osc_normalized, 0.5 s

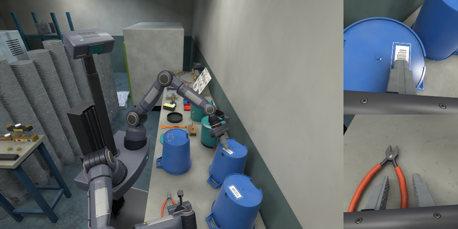R 429 -154 28, -39 61 -68, 85 53 -1, 36. L 649 120 255, 54 -42 -73, -61 -79 1, 0. Base. Camera 546 -633 908, -23 81 -54, 96 28 0

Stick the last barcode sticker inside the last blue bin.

[-0.002, -0.001, 0.001, 0.000, 0.000, 0.000, 0.35, -0.128, 0.454, 0.124, -0.019, 0.122, 0.243, 0.47, 0.000, 0.000, 0.000]
